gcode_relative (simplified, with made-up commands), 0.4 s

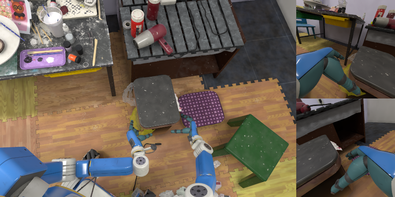R 666 -107 301, -10 81 -57, 98 -1 -17, 96, tips 15 -12 123, 21 106 124, 4 106 125. L 513 38 365, 76 0 -65, -1 -100 -1, 72, tips 15 12 123, 16 -106 124, 6 -43 75. Base. Camera 269 -63 1514, 33 13 -94, 56 -82 8

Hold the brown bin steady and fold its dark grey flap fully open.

T1 G91 G1 X-0.5 Y32.8 Z-19.1
T2 G91 G1 X26.4 Y2.7 Z-11.5 A0.0 B0.0 C0.0 S71.4
